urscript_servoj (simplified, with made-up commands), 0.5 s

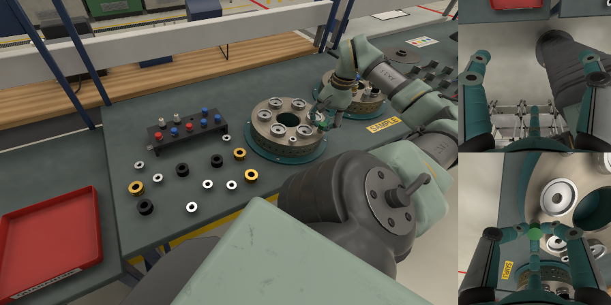R joints 119 119 -107 93 -146 123 150, 151 -698 101, 1 0 -100, 79 -62 1, 20, tips 0 -18 145, 16 9 145, -15 9 146. L joints 116 34 -79 118 -103 127 -46, 356 126 364, 0 0 -100, 0 -100 0, 142, tips 0 82 147, 71 -41 147, -71 -41 147. Torso joints 425. Base. Head -53 49. Camera 71 -66 591, 40 -53 -75, -80 -60 0
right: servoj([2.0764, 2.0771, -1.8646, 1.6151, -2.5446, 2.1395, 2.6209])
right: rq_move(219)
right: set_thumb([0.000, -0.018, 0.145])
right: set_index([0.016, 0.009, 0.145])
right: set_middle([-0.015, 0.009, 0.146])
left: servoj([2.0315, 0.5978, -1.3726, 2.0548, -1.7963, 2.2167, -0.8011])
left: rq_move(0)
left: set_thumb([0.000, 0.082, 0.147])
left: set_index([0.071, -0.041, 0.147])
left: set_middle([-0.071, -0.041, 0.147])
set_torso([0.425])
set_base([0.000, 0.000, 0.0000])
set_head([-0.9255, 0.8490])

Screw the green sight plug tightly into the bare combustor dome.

right: servoj([2.0745, 2.0761, -1.8570, 1.6174, -2.5497, 2.1511, 2.6561])
right: rq_move(240)
right: set_thumb([0.000, -0.019, 0.146])
right: set_index([0.016, 0.010, 0.146])
right: set_middle([-0.016, 0.010, 0.146])
set_base([0.000, 0.000, -0.0001])
